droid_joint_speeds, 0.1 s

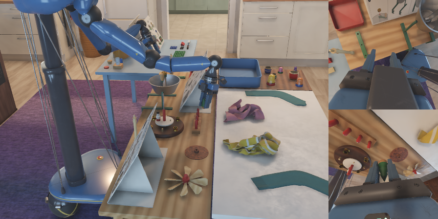R joints 34 48 47 -13 -106 131, 526 -570 189, -29 -7 -96, 23 -97 0, 26. L joints 14 22 92 34 -102 -65, 600 214 221, 26 -50 -82, -89 -46 0, 44. Torso joints 702. Base. Camera -277 -1901 999, 35 81 -47, 91 -42 -4

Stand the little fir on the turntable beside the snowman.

[-0.02, -0.01, 0.04, -0.01, -0.02, 0.01, 0.80, 0.02, 0.01, -0.03, 0.01, 0.01, -0.02, 0.54, 0.000, 0.005, 0.016, -0.01]
